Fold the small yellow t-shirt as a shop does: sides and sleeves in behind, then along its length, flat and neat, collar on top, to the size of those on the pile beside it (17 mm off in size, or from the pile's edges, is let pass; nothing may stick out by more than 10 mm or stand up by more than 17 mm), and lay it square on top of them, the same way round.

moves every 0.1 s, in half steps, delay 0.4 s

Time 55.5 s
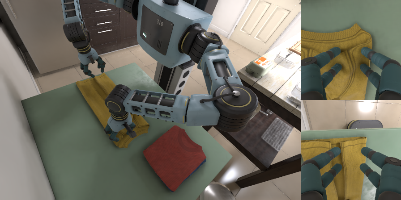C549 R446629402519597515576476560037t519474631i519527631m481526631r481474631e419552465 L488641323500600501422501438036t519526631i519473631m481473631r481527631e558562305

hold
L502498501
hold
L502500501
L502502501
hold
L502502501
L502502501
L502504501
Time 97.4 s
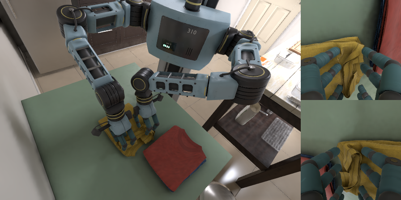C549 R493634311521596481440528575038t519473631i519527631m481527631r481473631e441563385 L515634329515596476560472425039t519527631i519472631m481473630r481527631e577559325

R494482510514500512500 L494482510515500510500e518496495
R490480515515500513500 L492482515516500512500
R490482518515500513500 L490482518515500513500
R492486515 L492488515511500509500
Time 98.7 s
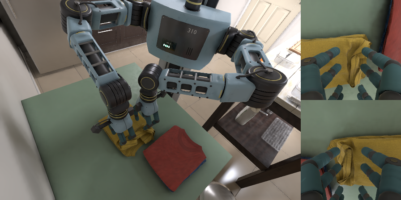C549 R490629315508600495438509578038t519473631i519527631m481527631r481473631e446556381 L512628332503600491562491422039t519527631i519472631m481473630r481527631e584558323

R497504503483504485500 L479514527506504505500
R499504502485504487500 L483514522505504504500
R500504503486504488500 L486514519505504504500
R500506503488502489500 L490514515
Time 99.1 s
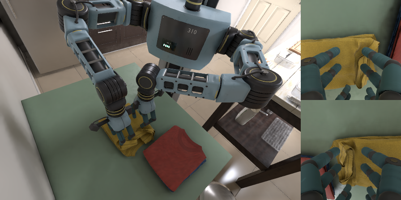C549 R490629315517597485441522578038t519473631i519527631m481527631r481473631e440558386 L507631337499600494560496420039t519527631i519472631m481473630r481527631e581561324

R500506503488502489500 L494514510
R502508501488500492500 L496514507
R503508503490500494500 L499514504
R503508503491500495500 L500516503502500501500
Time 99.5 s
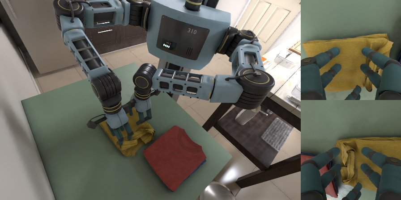C549 R490630315523595477445532577038t519473631i519527631m481527631r481473631e437560390 L504633340497600497559499419039t519527631i519472631m481473630r481527631e579563324

R504510501491500495500 L500516503
R506510500491500495500 L502518504
R506512500491500495500 L502518504
R504510498491502498500 L502518501501500498500
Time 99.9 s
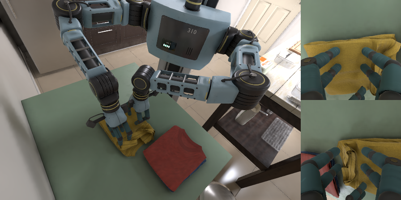C549 R490631315528591470447540574038t519473631i519527631m481527631r481473631e434561393 L503636341496600497559500419039t519527631i519472631m481473630r481527631e578564325

R506512500 L502516501
R506508500496500499500
hold
Li500501501m500500501
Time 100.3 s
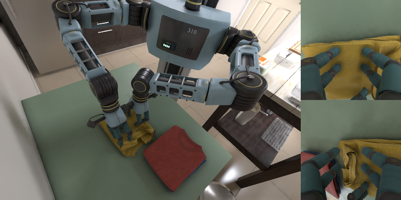C549 R490633314530589466448545572038t519473631i519527631m481527631r481473631e433563395 L503639342496600498559500419039t519527631i519472631m481473630r481527631e577566325

L502502501
Lt500500501
Lm500499501
hold
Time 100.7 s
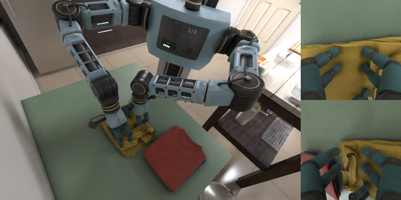C549 R491635314531588464448547572038t519473631i519527631m481527631r481473631e433564395 L503641342497600498559501419038t519527631i519473631m481473630r481527631e577567325

Lr500500501
R503498500 Lm500499500
hold
Li500499500
Lt500500499
Li500499499
hold
Lt500501500
Lr500501499
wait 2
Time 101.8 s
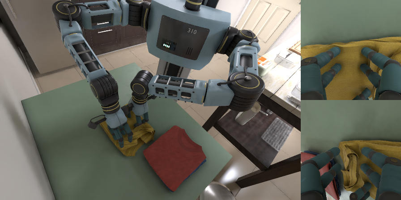C549 R491634314531588464448547571038t519473631i519527631m481527631r481473631e433564395 L503641342497600498559501419038t519527631i519473630m481473631r481527631e577567325

L503502500
Li500500501
Lm500498500
L502502501t500501501r500500501
hold
Lm500499500
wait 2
R503502500
R506504500501500498500 Lr500501500
R507506501
R508504499
R510502498
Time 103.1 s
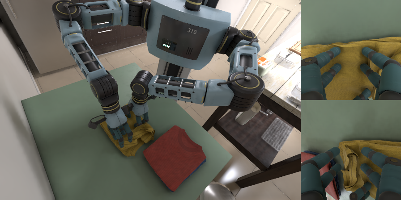C549 R491635314531588464448547571038t519473631i519527631m481527631r481473631e433564395 L503641342497600498559501419038t519527631i519473631m481473631r481527631e577567325

R510500495
R511500494 Lt500500499
R512500492
R514500491
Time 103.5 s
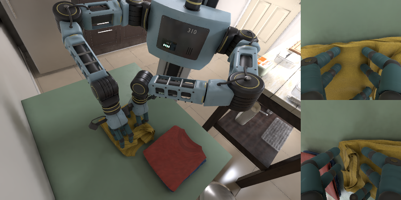C549 R492636314531588465449547572038t519473631i519527631m481527631r481473631e434564394 L503641342497600498559501419038t519527631i519473631m481473631r481527631e577567325

R513500488
R513498488
R516498488498500499500 Lt500500501
R516498488 Li500499500
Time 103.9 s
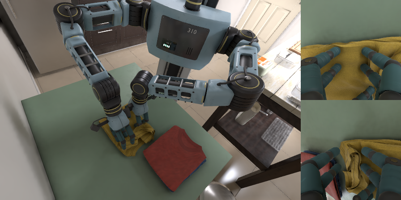C549 R494636312531588465449547572039t519473631i519527631m481527631r481473631e435565392 L503641342497600498559501419038t519527630i519473631m481473631r481527631e577567325

R515500486
R513500488498500499500
R513500488
R512500486 Lm500499501
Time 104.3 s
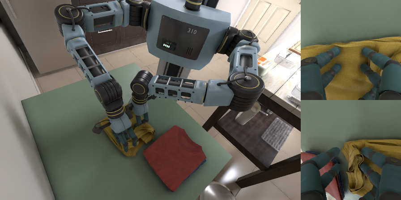C549 R496635309532588464449547572039t519473631i519527631m481527631r481473631e437565390 L503641342497600498559501419038t519527631i519473631m481473631r481527631e577567325

R512500486496500499500 Lt500501500
R512500489
R511502488496502499500
R509502489496502499500
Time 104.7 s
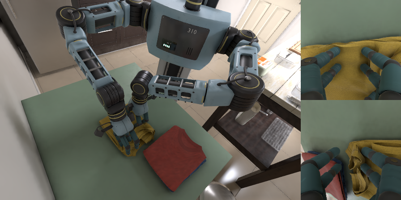C549 R498636307532588464449548572039t519473631i519527631m481527631r481473631e439566388 L503641342497600498559501419038t519527631i519473631m481473631r481527631e577567325

R509504492496502499500
R508506494496500499500 Li500500499
R507508495496500499500
R505508497496500499500
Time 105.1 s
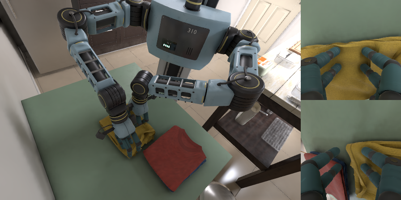C549 R500636305533586462450550571039t519473631i519527631m481527631r481473631e440566386 L503641342497600498559501419038t519527631i519473631m481473631r481527631e577567325

R504508498
Li500500501m500498500
hold
R503502500i500500501
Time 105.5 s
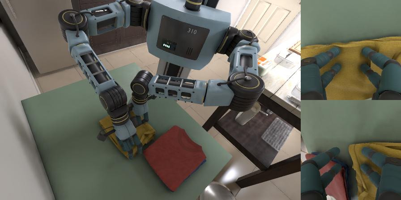C549 R501637304533585460451552570038t519473631i519527631m481527631r481473631e440567386 L503641342497600498559501419038t519527631i519473630m481473631r481527631e577567325

hold
Ri500501501
hold
Lm500499500
hold
Ri500502500
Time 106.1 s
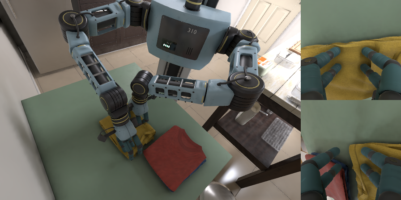C549 R501638304533585459450552569038t519473631i519527631m481527631r481473631e441568386 L503641342497600498559501419038t519527631i519473631m481473631r481527631e577567325

hold
Lm500498500
Rm500499500
Ri500502501
R502500501
hold
Ri500503501
Li500499500
L502498501
Rm500501500 L503492500498500499500
L503484500495500496500
Ri500503500 L503480500494498495500r500500501
L503478500491498492500m500499501r500500501
L507480495488496492500i500501500m500501500r500499500
L512482492485496490500r500500499
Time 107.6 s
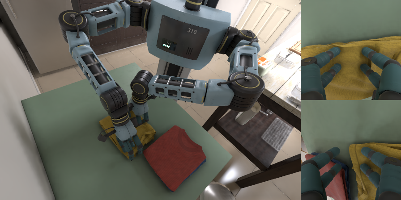C549 R501638304533585459450552569038t519473631i519527631m481527631r481473631e441568386 L503640342497600498559500419038t519527631i519473631m481473631r481527631e576566325

L518486486482494487500
L523486480478494483500
L528488474475492480500
L531488471475492480500
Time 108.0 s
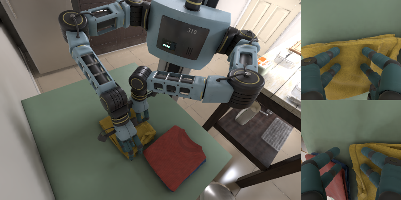C549 R501638304533585459450553569038t519473631i519527631m481527631r481473631e441568386 L504636341502600491560492420038t519528631i519473631m481472631r481527631e574563326

L534488471476492479500
L532490472476492479500
L528492474479492482500
Ri500503501 L524494479482494484500
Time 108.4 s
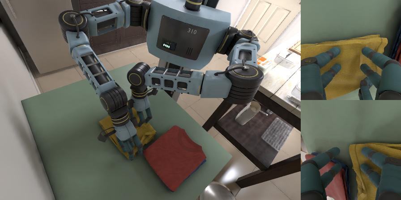C549 R501638304533585459451553569038t519473631i519527631m481527631r481473631e441568386 L508634336514597478561475425038t519528631i519473631m481473631r481527631e571560327

L519500482486496488500
L515506486489496491500
L511514491492496493500
L511518494494498495500
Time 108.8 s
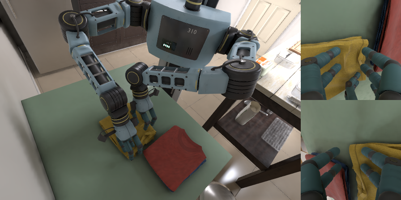C549 R501638304533585459451553569038t519473631i519527631m481527631r481473631e441568386 L513633331525591467561459432038t519528631i519473631m481473631r481527631e569557329

L509518492494498495500
L511516494
L511510494497500497500
L512504492497500497500
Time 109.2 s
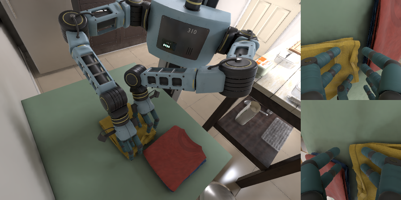C549 R501638304533585459451552569038t519473631i519527631m481527631r481473631e441568386 L515635329530588463560452436038t519528631i519473631m481473631r481527631e567558330

Ri500504501 L513502488
L515500486
L515500486498500499500
L515500486
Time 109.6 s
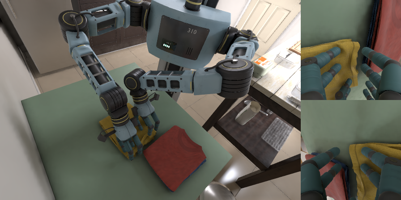C549 R501638304533585459451553569038t519473631i519527631m481527631r481473631e441568386 L517637328532587462559450437038t519528631i519473631m481473631r481527631e567559330

L513500488497500497500i500499500
L513500488
L514500491
L512500492498500499500
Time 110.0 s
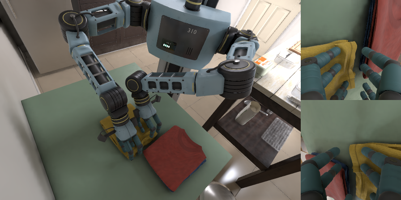C549 R501638304533585459451553569038t519473631i519527631m481527631r481473631e441568386 L519637325533586461559449438038t519528631i519473631m481473631r481527631e569559329

Ri500504500 L510502495
L507504495497500497500i500501500
L505506497
L505508497t500499500
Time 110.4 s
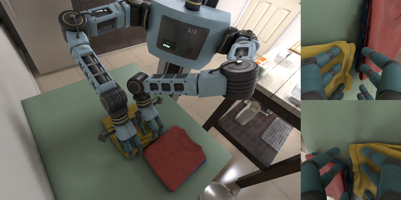C549 R501638304533585459451553569038t519473631i519527631m481527631r481473631e441568386 L521637323534585460558447438039t519528631i519472631m481473631r481527631e570558328

L504508498497500500500
hold
hold
hold
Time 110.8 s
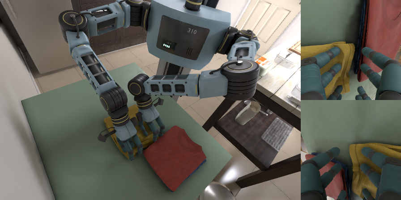C549 R501638304533585459451553569039t519473631i519527631m481527631r481473631e441568386 L522637323535584459558446439039t519528631i519473631m481473631r481527631e570559328

hold
L503502500t500498499
Ri500504501
Lt500497499i500499500
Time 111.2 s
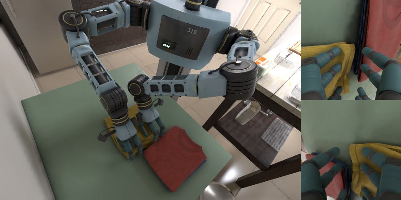C549 R501638304533585459451553569039t519473631i519527631m481527631r481473631e441568386 L522638322535584458558445439038t519528631i519474631m481473631r481527631e569559328

Lt500497500m500500501
hold
Ri500503501 Li500498501
hold
Lm500499500
Rm500500501
hold
hold
Ri500504501
Lt500497500
Rm500501500 Li500498500
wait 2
Rm500501499
R502498501 L503500500
R502492501 L503494500502500501500
R502486501 L503488500503500503500
R502480501502500501500 L502482501505500504500
R503478503 L502478501503500505500t500502500
R504476501503500503500i500499500 L503478503505500507500i500501500
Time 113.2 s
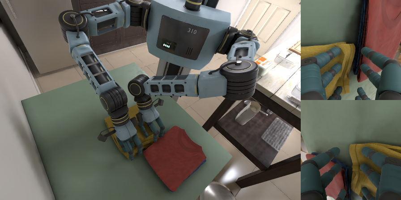C549 R501638304533585459451552569039t519473631i519527631m481527631r481473631e441568386 L522638322535584458558445439037t519526631i519473631m481473631r481527631e570559328

R502478501503500503500i500498499m500499500 L503478503505500507500
R502478501505500504500i500497499 L503480503508500507500
R499478504507498504500 L502480501508500507500
R498478506509498505500 L499478504508500509500
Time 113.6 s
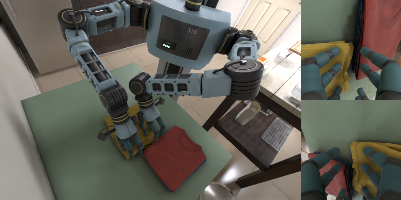C549 R501634304533586460450551570041t519473631i519530632m481528631r481473631e440566386 L522635322533586460559448438038t519526631i519472631m481473631r481527631e572557327

R496478507510498506500 L498478509509502511500
R494478510512498508500 L496480510511502512500
R491480511513498509500 L497480513511502512500
R488480514516498509500 L495480514512502513500
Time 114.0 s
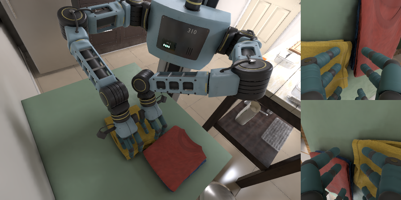C549 R500630304531588464448547572039t519473631i519528631m481527631r481473631e441564385 L522631323528589464561455435038t519527631i519473631m481473631r481527631e576555326

R487480515518498510500 L493480517514502515500
R487480518519496512500 L491482519515502516500
R484482518521496513500 L490482520517502517500
R483482520522496514500 L489482522515504519500
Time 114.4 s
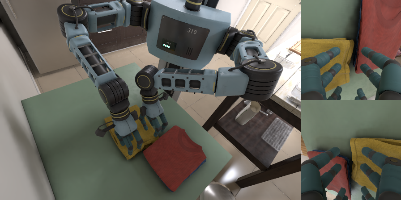C549 R498627306526592472445538575039t519473631i519527631m481527631r481473631e442561384 L521627325521593470564464432038t519527631i519473631m481473631r481527631e580554325

R482482521524496515500 L489482525517504520500
R479482524525496517500 L486482528518504521500
R478482526526496515500 L486482528521504521500
R476482527528498517500 L485482529521504521500
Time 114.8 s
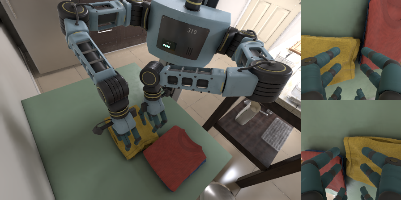C549 R496624309521596482442527577039t519473631i519527631m481527631r481473631e444558383 L519625328512597478565475428038t519527631i519473631m481473631r481527631e585553323

R479486524525498517500 L486484528520504520500
R487490518516498512500
hold
hold
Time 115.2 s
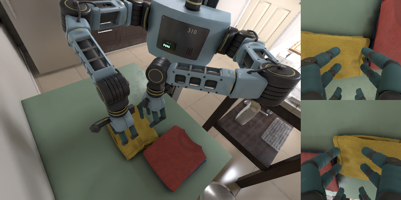C549 R491622313512599498439509578039t519473631i519527631m481527631r481473631e447556380 L516622333499599489566492425038t519527631i519473631m481473631r481527631e590555322

hold
hold
hold
hold
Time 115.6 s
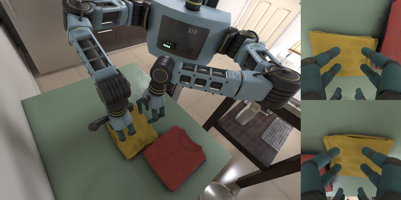C549 R489621315507600505438501578039t519473631i519527631m481527631r481473631e448554379 L515621335494600494565500424038t519527631i519473631m481473631r481527631e592556322

hold
R500500503
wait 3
R491500516500508500500t500490500i500510500m500510500r500490500 L511498488500504500500t500510500i500491500m500491500r500509500
R481502531500516500500t500478500i500521500m500522500r500478500 L520496475502510501500t500522500i500479500m500479500r500521500
R474502541500522503500t500468500i500532500m500533500r500468500 L526494464503514500500t500531500i500468500m500468500r500532500
R476502543500526503500t500474500i500528500m500528500r500472500 L527494463501514498500t500527500i500472500m500472500r500528501
R478502540500528503500 L525494463500516497500t500517500i500478499m500478499r500522500
R482502535499530502500 L522494466500516497500t500510499
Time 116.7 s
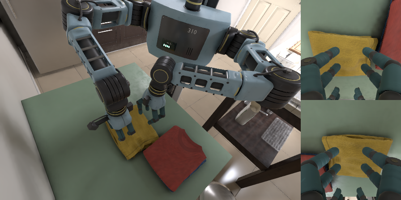C549 R488621317507600505441501581056t519463631i519535631m481535631r481465631e446554381 L516621333493600495563500423054t519536632i519465631m481465632r481535631e594556321

R488504529500532500500 L519496466501518498500r500505499
R492506527502534501500e487490518 L515496468500518500500
R497506527502536501500m500501500e490490515 L513498467500520500500
R502506528500538503500 L509498465500520497500
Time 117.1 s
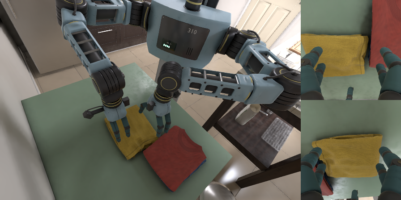C549 R484621324506600503455500589109t519437631i519562631m481562631r481438631e440553387 L520620327494600496556500417112t519564632i519436631m481436632r481565632e599556321

R505506528500540503500 L506498466500522497500
R506508529500542503500 L502498464500522497500
R509508529500544503500 L501498466498522499500
R512508529500546503500 L501498466500522500500
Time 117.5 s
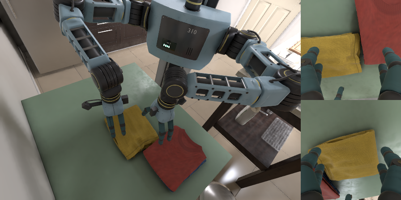C549 R483623329506600501477500597110t519437631i519563631m481563631r481437631e438552390 L522619320494600498544501410112t519566631i519434631m481433631r481566631e602557321

R512510529500546503500 L498498469500522500500
R513510528502546501500 L494498471500522497500
R514512526502546501500 L491500476500522497500
R513512525502544501500 L487500481500520497500
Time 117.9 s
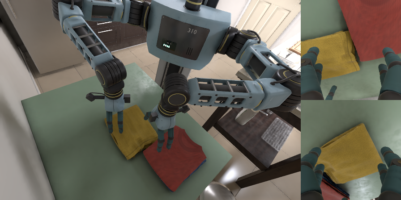C549 R484624334504600500504500600110t519437631i519563631m481563631r481437631e436551392 L522619314495600499532501405112t519566631i519434631m481433631r481566631e601557321

R513512522500544503500 L488500484498518499500
R514512520502542501500 L486498488498518499500
R514512518502540501500 L488500489498516499500
R514512515502540501500 L487500491500516500500
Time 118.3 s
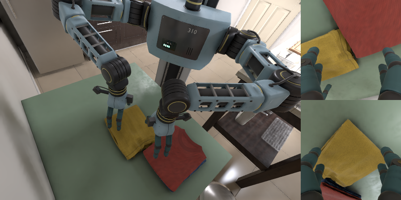C549 R486626337503600499527500596110t519437631i519563631m481563631r481437631e435551393 L521619310496600500521501402112t519566631i519434631m481433631r481566631e599558321

R511514512502538501500e509496489 L487502491500516500500
R511516509502538501500e509496489 L487502491500516500500
R509516508502538501500e506500490 L487504491498516499500e478498504
R509516508502538501500 L487504491498516499500
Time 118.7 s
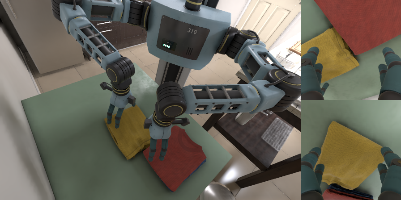C549 R488629340502600499550500586110t519437631i519563631m481563631r481437631e436551393 L519619307497600500511501401112t519566631i519434631m481433631r481566631e595558321

R509518508502536501500 L487504491498514499500
R508520507502534501500 L487506491500514500500
R506520505502526501500 L487506491500514500500
R505520504500518500500 L487506491500514500500
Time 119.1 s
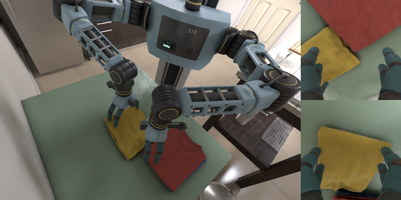C549 R490631342501600500569500573110t519437631i519563631m481563631r481437631e437551392 L516620305498600500501500400112t519566631i519434631m481433631r481566631e592558321

R503520503500510500500 L488506492498514499500
R503520503 L488508492498514499500
R502518501 L488508492498512499500
R502518501 L489508491500512500500
